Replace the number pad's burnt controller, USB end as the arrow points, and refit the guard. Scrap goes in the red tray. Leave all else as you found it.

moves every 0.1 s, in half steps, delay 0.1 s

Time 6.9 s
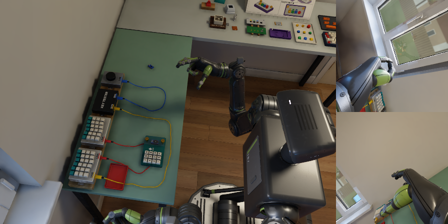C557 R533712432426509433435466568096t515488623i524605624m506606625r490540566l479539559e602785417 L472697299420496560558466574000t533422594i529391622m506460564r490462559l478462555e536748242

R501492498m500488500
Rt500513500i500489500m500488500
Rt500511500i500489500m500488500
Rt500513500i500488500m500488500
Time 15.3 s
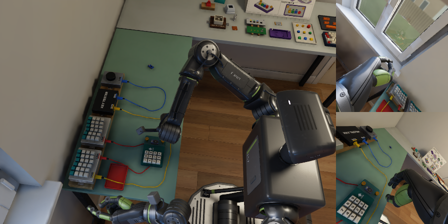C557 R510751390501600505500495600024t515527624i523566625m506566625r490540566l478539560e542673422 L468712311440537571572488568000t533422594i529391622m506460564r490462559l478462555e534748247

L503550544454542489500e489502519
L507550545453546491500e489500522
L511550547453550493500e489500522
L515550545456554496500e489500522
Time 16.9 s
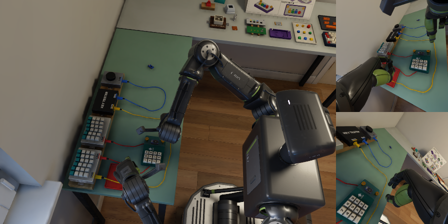C557 R510751390500600505500495600024t515527624i523566625m506566625r490540566l478539560e542673422 L483751342513599511556502417000t533422594i529391622m506460564r490462559l478462555e525747266

L514510522501548513500
L513508519502544511500
L512508518502538511500
L508506516503534510500
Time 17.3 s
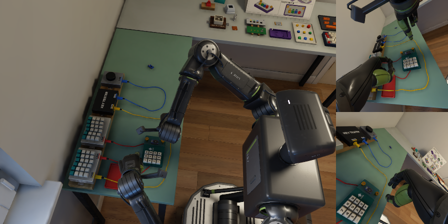C557 R510751390500600505501495600024t515527624i523566625m506566625r490540566l478539560e542673422 L485754346507600507522505402000t533422594i529391622m506460564r490462559l478462555e524747270

L508502513504528508500
L507502510504522508500
L507500507503518507500
L505500506502512504500
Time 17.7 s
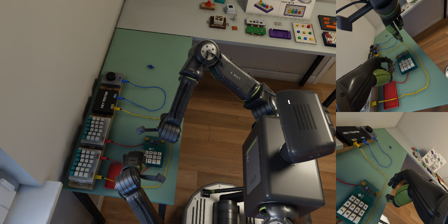C557 R510751390500600505501495600024t515527624i523566625m506566625r490540566l478539560e542673422 L486755350502600508499508400000t533422594i529391622m506460564r490462559l478462555e523747272

L503498502502506501500
hold
L503498500
hold
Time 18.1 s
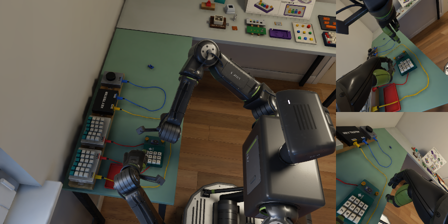C557 R510751390500600505500495600024t515527624i523566625m506566625r490540566l478539560e542673422 L487756350501600509493509401000t533422594i529391622m506460564r490462559l478462555e523747273

hold
hold
hold
L503496500
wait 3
R503530500 L503530500
R503562500500502503500 L504562498
R503570500 L502570497
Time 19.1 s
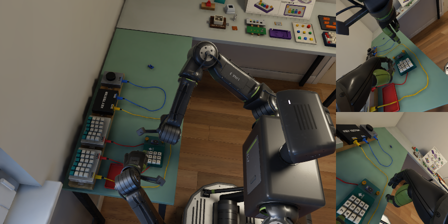C557 R510756390500600505501495600024t515527624i523566625m506566625r490540566l478539560e541675422 L487760351501600509493509401000t533422594i529391622m506460564r490462559l478462555e524748273

R503556500500500500500 L501556498
R503532500 L503532500
hold
hold
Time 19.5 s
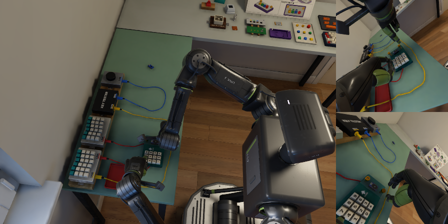C557 R510766390500600505501495600024t515527624i523566625m506566625r490540566l478539560e537682420 L487770350501600509493509401000t533422594i529391622m506460564r490462559l478462555e528754272

L502498501499500502500
R503498500
hold
L502498504
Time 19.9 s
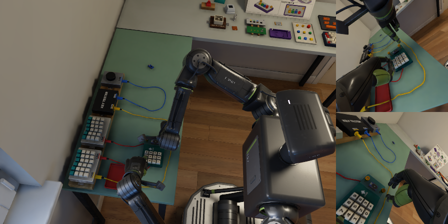C557 R510766390500600505501495600024t515527624i523566625m506566625r490540566l478539560e537682420 L487770350500600508493508401000t533422594i529391622m506460564r490462559l478462555e528753272

L503506524
L503514547497498500500
L505520565
R499500502 L505524572497496500500
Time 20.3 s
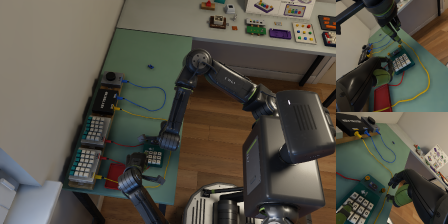C557 R510766390500600505501495600024t515527624i523566625m506566625r490540566l478539560e537682420 L487773357500600507494507400000t533422594i529391622m506460564r490462559l478462555e527754276

R490514503500504500500 L503532554
R485530504500506500500 L502538528499498502500
R489532502500504500500 L501538508
R497528500e491514491 L502532501
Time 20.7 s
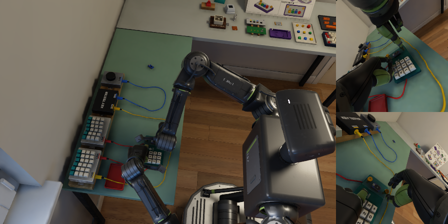C557 R508771391500600505504495600024t515527624i523566625m506566625r490540566l478539560e536685420 L487780367500600505496505400000t533422594i529391622m506460564r490462559l478462555e527755284

R504518501 L502530497
R508512503 L503526495
R508510506 L502520494
R507510507
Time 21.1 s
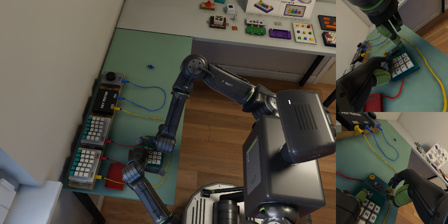C557 R508774391500600505504495600025t515527624i523566625m506566625r490540566l478539560e535687419 L487785367500600508496508400000t533422594i529388620m506460564r490462559l478462555e529757284

R507510507t500501500 L503514500i500503501
hold
Rt500503500 Li499505502
Rt500504500 Li499506502
Rt500503499 Li499507502
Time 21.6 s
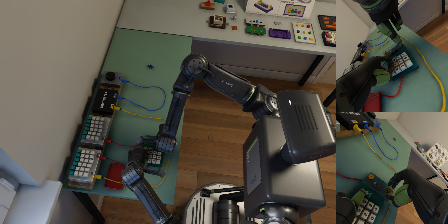C557 R508775392499600505504495600026t515525625i523565625m506566625r490540566l478539560e535687419 L487785367500600509496509400000t533422594i529386620m506460564r490462559l478462555e530757284

R500504500t500509498i500498500m500497499r500500499l500500499 Li499507503
R496500495t501515496i499495499m500494498r500500497l501500497 Li500506503
Rt501519495i499492498m500492497
R500500500500494500500r500500497l501501497 Li499508503
R502498504500452500500r500500497l501501497e509498521
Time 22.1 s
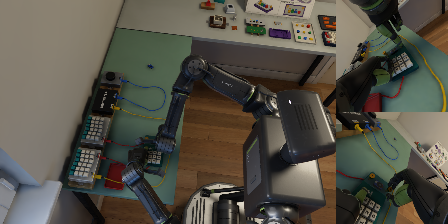C557 R508775390500600505504495600017t514530624i523562624m506561623r490540564l479539557e534687419 L487785367500600509496509401000t533422594i529387620m506460564r490462559l478462555e530757284

R504500505499406502500r500500497e523508558 Li499509503
R505500506497384500500r500500497l500500498e536528590 Li499510503
R504500505497380500500r500500497l500500498e552534606
R502500501496380502500t502511497i499493498m500496499l500500498e572534616 Li499510504
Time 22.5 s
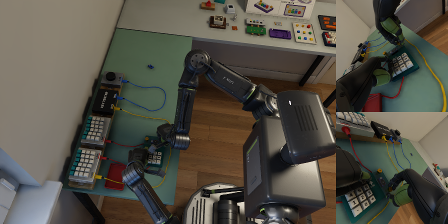C557 R508775391498600504450495586011t515534623i523562624m506559623r490540561l479540555e539689430 L487785367500600509496509401000t533422594i529388620m506460564r490462559l478462555e530758284

R503500500496380502500r500501497l500501498e592530615
R501498498496380502500l500501498
R502498497496382502500i500492498m500497499e601498579 Li499509503
R503498495495390504500t501509497r500501499l500501499
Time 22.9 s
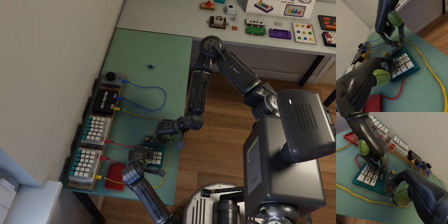C557 R508775392496600501401495516008t516537622i523561624m506557623r490541557l479541552e557695453 L487785367500600510496510401000t533422594i529390621m506460564r490462559l478462555e530758284

R505498493496400502500t501510497i499492498m500496499e544460517
R503496495496418502500t502510497r499501499e515446493
R501494496496446502500
R501496496497466500500m500494498r499502499
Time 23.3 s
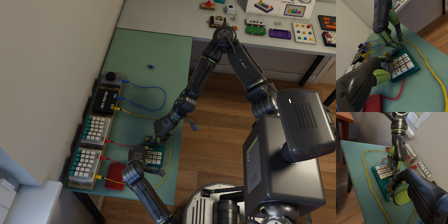C557 R508775392496600498417495445007t514537623i523559624m506558623r490542556l478542551e568687458 L487785368500600510495510401000t533422594i529391622m506460564r490462559l478462555e530757284

R501496496499472502500
R500496497499472502500e500510503
R498496496500472500500
R499496494500470500500
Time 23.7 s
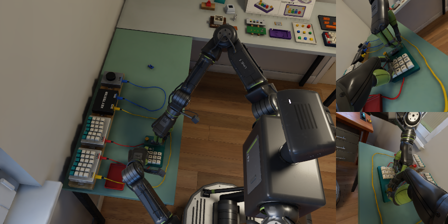C557 R508775392496600497432495427007t515536623i523559624m506557624r489543556l478542551e568686458 L487785367500600510496510401000t533422594i529390621m506460564r490462559l478462555e530758284

R501496496499470502500
R500496497500458500500e509574521
R500498497500440500500t502513496i499493498m500496498e495586511
R500498497497430500500
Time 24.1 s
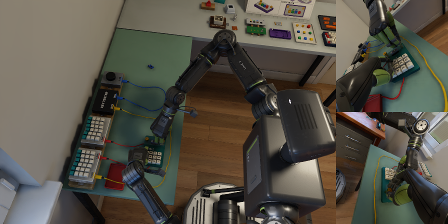C557 R508775392497600496453495412008t516535623i523559624m506556623r489543556l478542551e570698462 L487785367500600510496510401000t533422594i529390621m506460564r490462559l478462555e530757284

R500498497499418502500
R501498496499400502500t501511497
R501498496500386500500t501512496i499491497
R500498497500382500500e409512425
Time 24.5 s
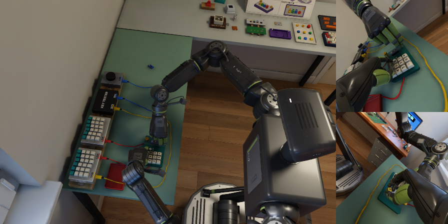C557 R507775392500600495513495401007t517536623i523560625m506555623r489543556l478542551e561709457 L487785367500600510496510401000t533422594i529390621m506460564r490462559l478462555e530757284

R500500497499382502500t501513496i499490497m500496499 Li498509502e493500503
R501500498500380503500
R501500498502380501500e434490413
R503500500502382501500t500508498i498492497m500499499 Li498510503
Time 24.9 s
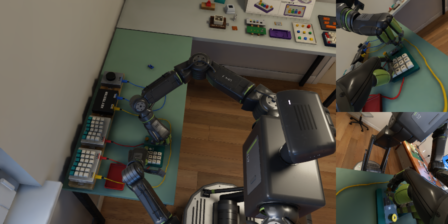C557 R507775391504600496585495448006t517536623i524560625m506554623r489543556l478542551e543711440 L487785367500600509495509401000t533422594i529389621m506460564r490462559l478462555e529757284

R502500501502404501500t500504499i499495499e464488440 Li498509503
R500500503500450500500t500501500i500499500m500499500
Rt500498500i500502500m500502500 Li499511504
Rt500496500i500504500m500504500
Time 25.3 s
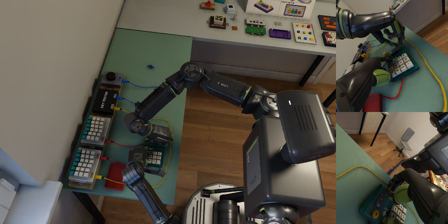C557 R508774391505600500599495511008t517535624i524561626m506555623r489543556l478542551e535708429 L487785367500600509496509401000t533422594i528389620m506460564r490462559l478462555e529757284

Rm500504500
Rt500497500i500503500 Li499511504
Rt500497500m500502501
Rt500497500m500502500
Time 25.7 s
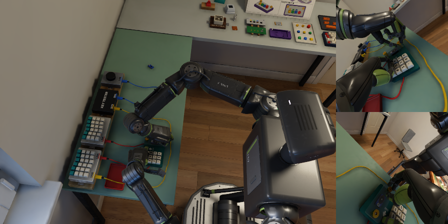C557 R507774391505600500599495511014t517533623i524565626m506559623r489543556l478542551e535708428 L487785367500600509496509401000t533422594i529389621m506460564r490462559l478462555e529757284

Rt500497500 Li499512504
hold
Rt501497501
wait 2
R500496500502548501500m501499501
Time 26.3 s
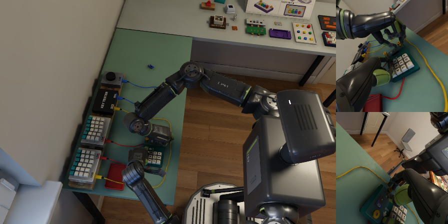C557 R507774391505600500599495511017t517531623i524565626m506561623r489543556l478542551e535708429 L487785367500600509496509401000t533422594i529390621m506460564r490462559l478462555e529757284

R502494501503598500500e530506554
R502492504501618498500t500501500m500499500 Li498512504
R503490502500620500500t500502500e561498583 Le500498503
R504494501498620499500e574494585 Le499502504
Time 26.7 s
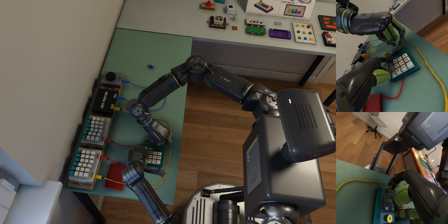C557 R507774392504600498584496446018t517530624i524565626m507560624r489543556l478542551e541709438 L487785368500600509496509401000t533422594i529390622m506460564r490462559l478462555e529757284

R503494500498618499500 Li498511503
R503496500501618498500t499500500m500503501r500499502l500499501
R503496500500616500500t498499500m500504501r500498506l501498505e588482563
R502496497497600500500t498498500m500504501r500498504l500498504
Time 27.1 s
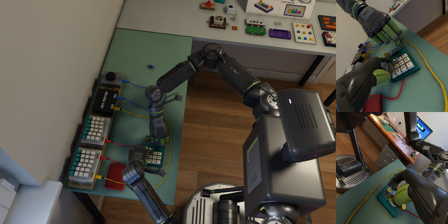C557 R508774392501600496512496401017t517531624i524565626m506561624r490543557l478541551e559708456 L487785368500600510496510401000t533422594i529391622m506460564r490462559l478462555e530757284

R503496495497580500500r500498506l501498504
R503496495500570500500r500499505l501499504e534464514
R503496495500564500500m500501501l501500504 Li499510503
R503496495498554499500e513468502
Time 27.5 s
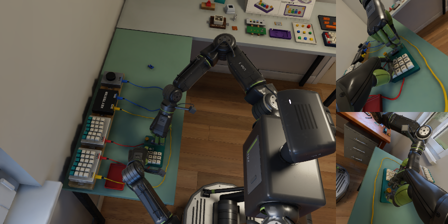C557 R508773392497600496453495412021t516529624i524565626m506564625r490540564l479539557e571702463 L487785368500600510496510401000t533422594i529391622m506460564r490462559l478462555e529757284

R505498496500548497500m500501500r500500501e513492507
R505500496501548498500e511512508
R502500497501548498500
R502500497501554498500
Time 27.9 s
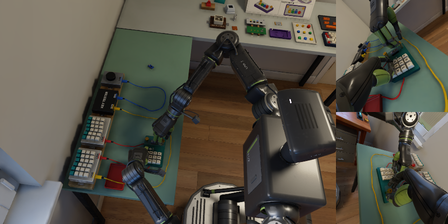C557 R509773392496600497424495435021t516529624i524565626m507565625r490540566l479539559e573699464 L487785368500600510496510401000t533422594i529390621m506460564r490462559l478462555e530757284

R500498497501562498500
R500498497503568500500
R500500497503576500500
R500500497503594500500e424508455
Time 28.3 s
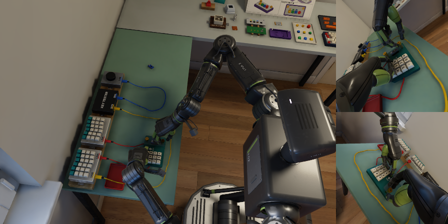C557 R508773392495600499403495477021t516529624i524565626m507565625r490540566l479539559e571704463 L487785368500600510496510401000t533422594i529390621m506460564r490462559l478462555e530757284

R498500496503608500500
R498498496504616498500
R498500496504618498500e399522411 Li499510503
R500504497505618496500e411496402 Le500498503
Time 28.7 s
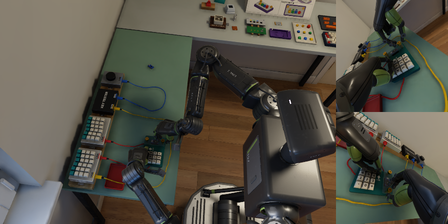C557 R508773391495600502416495554021t516529624i524565626m507565625r490540566l479539559e553708451 L487785368500600510496510401000t533422594i529390621m506460564r490462559l478462555e529757284

R500506497505618496500e422456395
R498504499504620498500e440434398
R498500499504606498500e461448418
R498500499501562498500i499500500 Li498510503
